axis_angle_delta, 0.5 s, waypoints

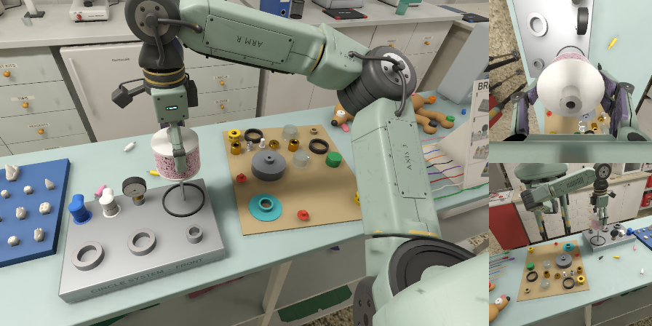R 610 252 203, 0 0 -100, 100 4 0, 89. Base. Camera 192 255 558, 68 -24 -69, -28 -96 5

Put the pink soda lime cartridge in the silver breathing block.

position: 0.0 0.0 -6.9; gripper: 8.3
